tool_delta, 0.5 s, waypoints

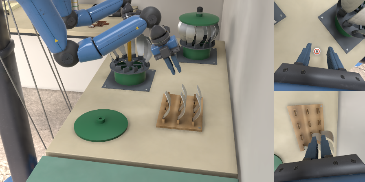R 140 566 1148, 43 90 -4, 90 -43 -8, 13. L -14 648 1632, 26 86 -43, -85 -1 -52, 46. Base. Camera 750, -1 50 87, 100 1 0

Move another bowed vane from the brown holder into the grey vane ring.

R459511527499496509500 L500500500
